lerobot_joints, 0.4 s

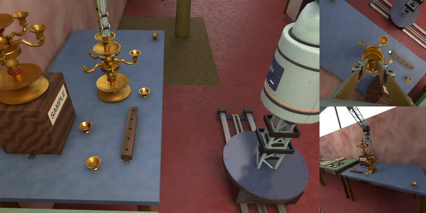R joints 4 42 92 0 46 -32, 868 -56 341, 0 0 -100, -47 88 0, 39. Torso joints 217. Base. Camera 595 912 784, 3 -74 -67, -100 -4 0
{"j1.pos": 3.9, "j2.pos": 42.5, "j3.pos": 91.6, "j4.pos": 0.2, "j5.pos": 46.2, "j6.pos": -32.3, "grip.pos": 22, "t1.pos": 217.2, "forward.pos": 0.0, "left.pos": 0.0, "turn_left.pos": 0.0}

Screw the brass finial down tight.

{"j1.pos": 3.9, "j2.pos": 42.4, "j3.pos": 91.9, "j4.pos": 0.2, "j5.pos": 45.6, "j6.pos": -68.8, "grip.pos": 22, "t1.pos": 217.2, "forward.pos": 0.0, "left.pos": 0.0, "turn_left.pos": 0.0}
